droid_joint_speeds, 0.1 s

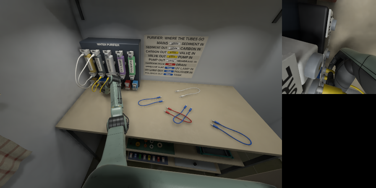R joints 72 54 53 33 -73 136, 474 -766 63, 89 -45 -10, -8 7 -99, 0, tips 17 43 126, 25 67 130, 8 55 76, -14 52 67. Torso joints 440. Base. Head -84 43. Camera 38 -80 626, 7 -73 -68, -100 -10 0

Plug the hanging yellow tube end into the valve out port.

[0.00, 0.04, -0.01, 0.00, -0.02, 0.02, 1.00, 0.000, 0.000, 0.000, 0.000, 0.000, 0.000, 0.000, 0.000, 0.000, 0.000, 0.000, 0.000, 0.001, 0.000, 0.000, 0.00, 0.00, 0.00]
